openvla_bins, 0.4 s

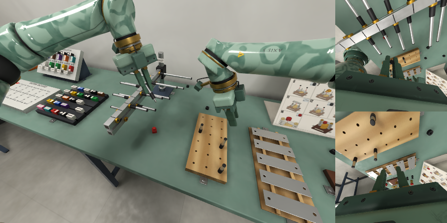R 217 23 403, 46 76 46, 46 -65 61, 28. L -66 -77 407, 27 77 58, 82 -50 28, 9. Base. Head 17 43. Camera 432, 0 -73 -68

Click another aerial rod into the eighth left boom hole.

119 175 136 98 160 106 66 71 119 125 89 121 83 0 128 128 128 128 128
